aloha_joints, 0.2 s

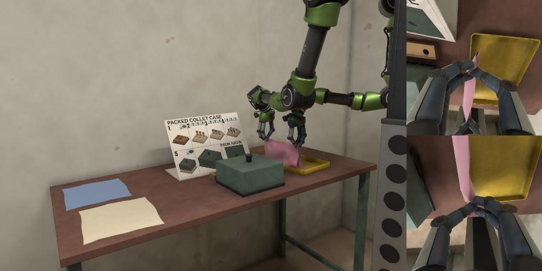R joints -33 -8 107 32 -78 123, 357 19 139, -1 -4 -100, -1 -100 4, 0, tips 0 -5 142, 12 6 145, -12 7 145. L joints -16 17 77 37 -84 105, 551 18 139, 0 3 -100, -1 -100 -3, 0, tips 0 3 141, 12 -9 144, -12 -7 144. Torso joints 832. Base. Camera -539 1105 474, 82 -53 -20, -55 -84 -4
[-0.287, 0.298, 1.348, 0.643, -1.461, 1.838, 0.00, 0.000, 0.003, 0.141, 0.012, -0.009, 0.144, -0.012, -0.007, 0.144, -0.572, -0.144, 1.876, 0.556, -1.366, 2.141, 0.00, 0.000, -0.005, 0.142, 0.012, 0.006, 0.145, -0.012, 0.007, 0.145, 0.832, 0.000, 0.000, 0.000]

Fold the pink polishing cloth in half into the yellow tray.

[-0.292, 0.301, 1.297, 0.645, -1.418, 1.811, 0.00, 0.000, -0.012, 0.132, 0.012, 0.003, 0.138, -0.012, 0.009, 0.137, -0.565, -0.150, 1.832, 0.566, -1.325, 2.106, 0.00, 0.000, 0.013, 0.131, 0.012, -0.009, 0.137, -0.012, -0.009, 0.137, 0.832, 0.000, 0.000, 0.000]
